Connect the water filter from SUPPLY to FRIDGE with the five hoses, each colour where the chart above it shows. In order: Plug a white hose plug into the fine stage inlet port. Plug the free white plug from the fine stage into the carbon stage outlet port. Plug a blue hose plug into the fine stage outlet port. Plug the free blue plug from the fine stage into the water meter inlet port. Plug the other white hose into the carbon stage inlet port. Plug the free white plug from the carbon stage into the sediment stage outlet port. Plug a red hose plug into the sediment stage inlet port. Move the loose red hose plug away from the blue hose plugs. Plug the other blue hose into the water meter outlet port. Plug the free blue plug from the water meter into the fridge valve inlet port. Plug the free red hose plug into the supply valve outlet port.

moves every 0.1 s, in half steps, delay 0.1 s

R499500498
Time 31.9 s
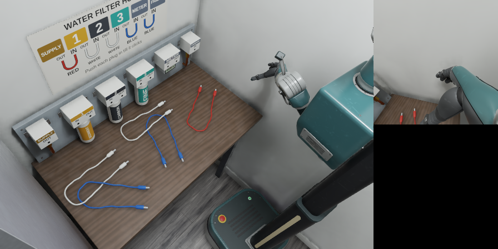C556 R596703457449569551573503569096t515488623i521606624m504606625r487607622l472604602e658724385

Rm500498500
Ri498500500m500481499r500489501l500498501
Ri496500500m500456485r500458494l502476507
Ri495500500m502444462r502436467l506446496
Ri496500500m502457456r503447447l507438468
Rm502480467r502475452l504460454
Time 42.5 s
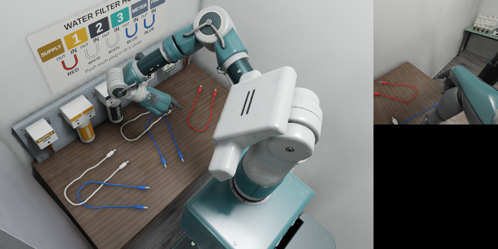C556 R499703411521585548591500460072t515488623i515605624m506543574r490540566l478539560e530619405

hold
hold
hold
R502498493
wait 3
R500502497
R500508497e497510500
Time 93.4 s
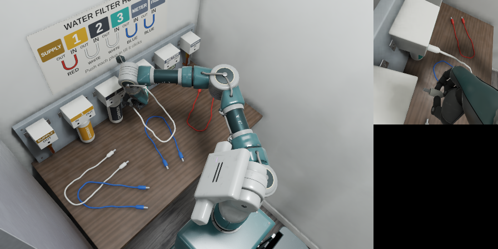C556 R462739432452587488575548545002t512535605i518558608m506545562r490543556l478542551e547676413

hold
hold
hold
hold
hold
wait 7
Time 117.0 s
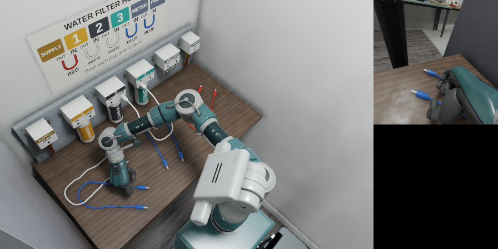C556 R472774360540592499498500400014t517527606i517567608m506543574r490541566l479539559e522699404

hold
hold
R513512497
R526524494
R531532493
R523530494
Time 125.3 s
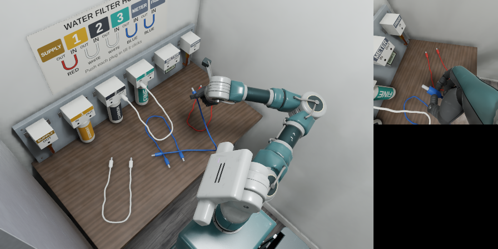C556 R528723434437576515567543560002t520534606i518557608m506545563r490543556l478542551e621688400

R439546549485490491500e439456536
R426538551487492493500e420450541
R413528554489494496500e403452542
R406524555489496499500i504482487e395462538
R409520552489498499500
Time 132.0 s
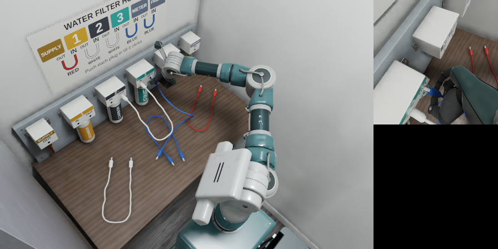C556 R486739464435576492551551570003t518533606i522557608m506545563r490543555l478542551e579676415

Rt502513493i499487491
Rt503514493i502485491
Rt504517491i503483489
R503500495t504518490i503482488
R508500488
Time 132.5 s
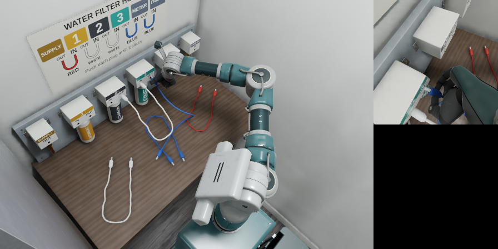C556 R486739464435576492551550570002t518534606i519557608m506545563r490543555l478542551e579676415

R515498483
R517498479t502515493i503485491m500500499
R515498483t501510496i502489494m500501499l500500499
Rt500507497i501492495
Rl501500500
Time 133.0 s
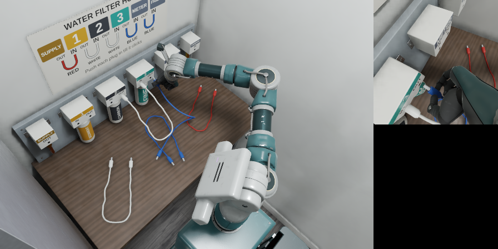C556 R489739461435576492551550570002t520534606i519557608m506545562r490543555l478542551e583676415

Ri502491495
hold
R498498497500498500500
R496500501502492503500
R493502503505490503500
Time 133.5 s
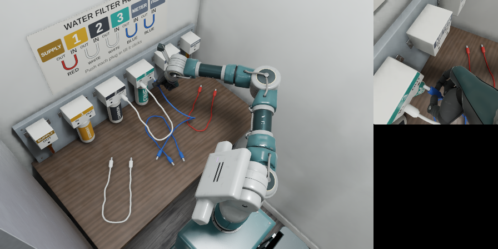C556 R489739461435576492551551570003t519534606i519558608m506546562r490543555l478542550e583677415

R492504506504492502500
R489502509501496502500
R487500510
R489498509
hold
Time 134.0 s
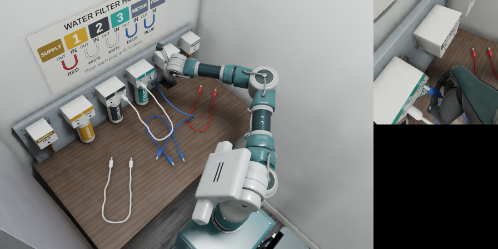C556 R486740463434575490546550573003t519534606i519558608m506546562r490543555l478542550e581678415

Rt501508496i501490494m500499501
Rt502510495i502488493
Rt502513494i503486492
R499498498t502515492i503484490r500500501
R496498501500502500500t503522487i505479484
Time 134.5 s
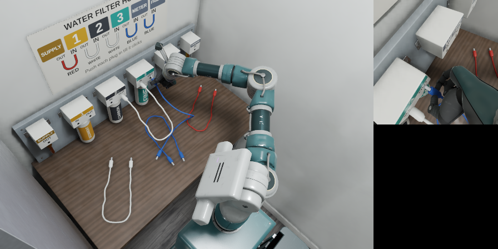C556 R486740464434575490546550574002t519534606i519558608m506545563r490543555l478542550e580678415

R491498502499504498500t503524485i505477482
R488496504498508497500t503525485i505476482
R488496504496510495500
R487494506495512494500
R487494506495512494500t507523487i506476481
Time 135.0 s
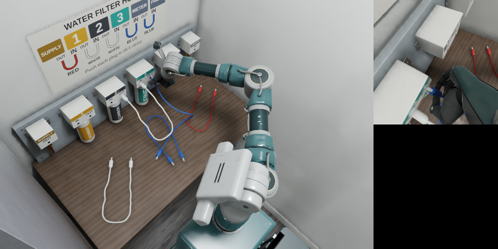C556 R484740465435576492551551570001t515535604i519558608m506545563r490543556l478542551e577677416

R485494507495512494500
R487494506495512494500
R490496503
R492496506499504498500
R492496506
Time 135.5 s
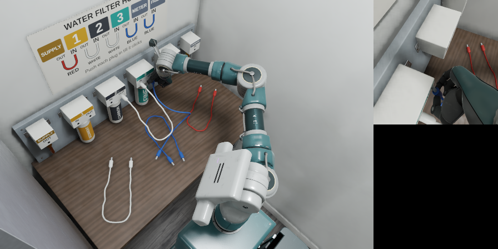C556 R482740466438578495559551563001t513535605i518557608m506545563r490543556l478542551e571676416

hold
hold
Rt503518488i503485489m500500501r500500499
Rt503517490i503486491
Rt503515491i503488492
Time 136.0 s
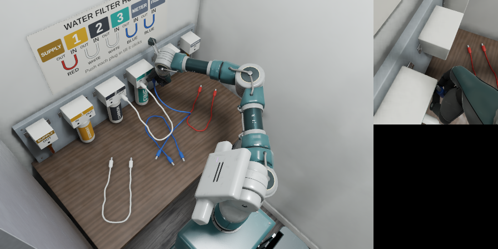C556 R481740467438578495559551563000t517540604i520549605m506546562r490543556l478542551e570676416

Rt503517490i503486490
hold
R502498496i503485490
R513498484t503518489i503485489e514494499
R530498471500502500500e536492497
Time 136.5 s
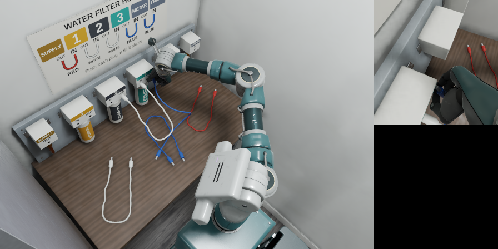C556 R482740467438578495559551563000t517540605i520549607m506546562r490543555l478542550e570676416

R544498465500504500500t503519488i503485488e547494495
R555502469500508497500
R567504478501516494500
R581504486503524490500i504484488
R592506493503530490500t504520487i504483487
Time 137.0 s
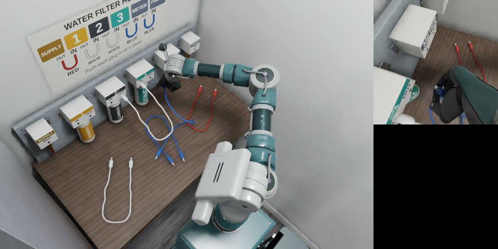C556 R495740461440580500565549558000t517540606i520549607m506546562r490543555l478542550e581675415

R594506496504532489500e555520492
R596508498504534489500t505522484i505481484e554522490
R595508501504534489500t505524482i505479482e550520488
R595508501504534489500t505525480i505479480
R595506501504534489500i506478480
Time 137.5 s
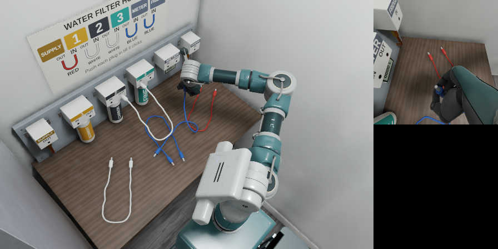C556 R519742462450584519583541539000t517541606i520549607m506546562r490543555l478542550e596678412

R594506499504534489500
R594508499504534489500t505524482i505479481e540528486
R594508502503534488500t505524481e543530483
R595508501503534488500t502509495i501494495m500499502r500499501l500499501e536524484
R592508500504534489500m500499504r500499503l501499503
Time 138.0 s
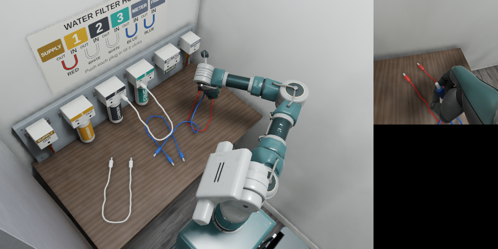C556 R544744463466587534594532513000t517541606i520549608m506546562r490543555l478542550e607684408

R591508499504536489500t502510495r500498504
R586512498503536488500t504520487i503483486m500499502r500500502
R576516493501536489500i502483486r500500499l500500499
R566522486497536490500m500500499l500501498
R555526482495538491500t502505497i500496497m500500501l500500499
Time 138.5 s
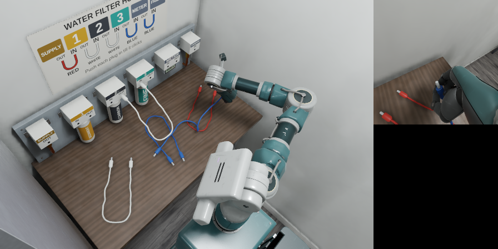C556 R566748463486589543596523485000t516541607i520550608m506545564r490542558l479541553e615688404

R543530476494538492500i500497497m500499503r500500501l500499502
R533534471494538492500t502507496i501495496m500499504r500499503
R524538466491538492500t503515491i503488491r500499502
R516542462488538494500t503516489i503487489m500500502l501501500
R509544460486540496500t503513492i503490492m500500501r499501499
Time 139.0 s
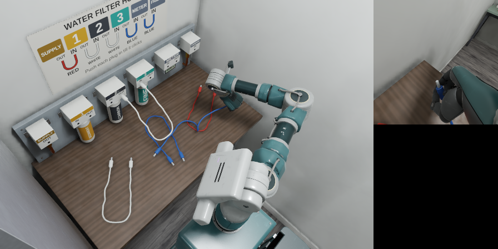C556 R576757456506592539587514453000t517541607i519551608m506544565r490541560l478540554e614689404

R508546458486540496500t502510493i502491493
R505548458486540496500t502511493m500499502
R506548459486538496500t503513491i503489491e473504514
R505546465489532496500t502512492i502490492e474502513
R504542473492524496500t503514491i503489491
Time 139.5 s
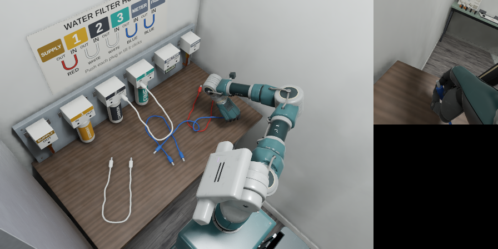C556 R578769446520595523566504425000t517541607i519551608m506544565r490542559l479541553e608691408

R503536482494516499500
R503530488496510501500t502512492i502490492
R501528492
R501528494500502500500
R499528496
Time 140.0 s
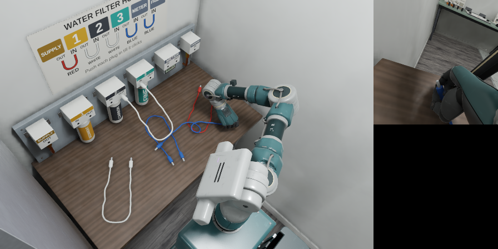C556 R579778443523596517558501419000t517541607i520550608m506544565r490542559l479541553e604692410

R500528497
R500518497500500500500
hold
hold
hold
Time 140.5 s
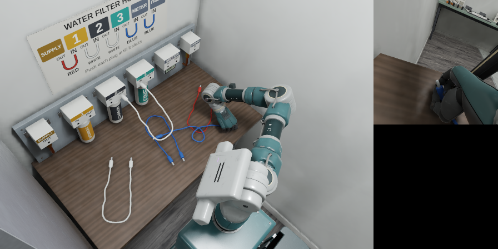C556 R579783443524596517558501418000t517541607i520550608m506544565r490542559l479541553e602694411

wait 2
Rt502509494i501493494m500500502
Rt501498499i500505498m500498504r500499503l500500502
Rt499483500i498519500m500499504r500498504l501497504
Rt499479501i497524500m500499509r500499503l501498504
Rt498479500i497522499m500501509r500500502l500499504
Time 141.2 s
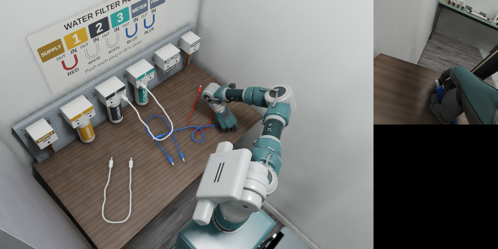C556 R579783443524596517558501418004t517533607i519562608m506543567r490541562l479539556e602694411

Ri497511499r500500502l500500502
Rt500496499i499503500l500500502
Ri499498500r500500502
Ri500498500m500500499r500500502
hold
